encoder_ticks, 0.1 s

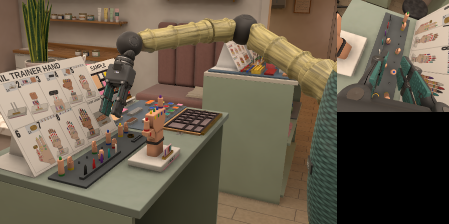R joints 119 48 65 98 -49 -58 -42, 788 -140 132, 9 55 -83, 99 -17 -1, 30. Torso joints 508. Camera 367 899 481, 21 -93 -30, -97 -23 2
3397,2590,2785,3166,1485,1391,1569,30,508

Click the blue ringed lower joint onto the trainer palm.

3369,2587,2782,3149,1488,1418,1542,30,508
